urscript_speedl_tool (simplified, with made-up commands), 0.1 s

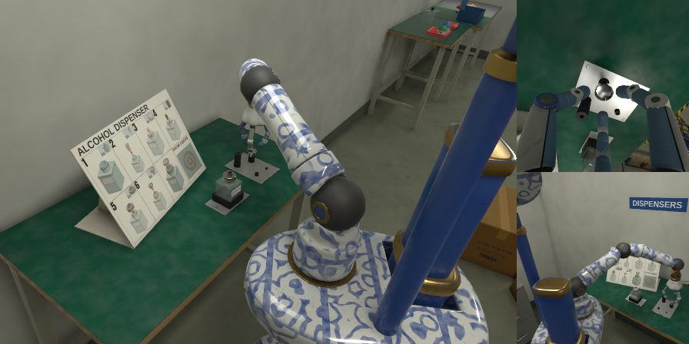R 51 715 1189, 0 100 0, 76 0 -65, 45, tips 0 -30 147, 26 15 146, -26 15 146. Base. Camera 792, 6 57 82, 99 -10 0

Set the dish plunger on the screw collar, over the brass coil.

speedl(in_tool([-0.001, -0.001, 0.068, 0.00, 0.00, 0.00]), a=5)
rq_move(176)
set_thumb([0.000, 0.013, 0.000])
set_index([-0.016, -0.002, -0.005])
set_middle([0.009, -0.005, -0.004])
set_base([0.000, 0.000, 0.00])
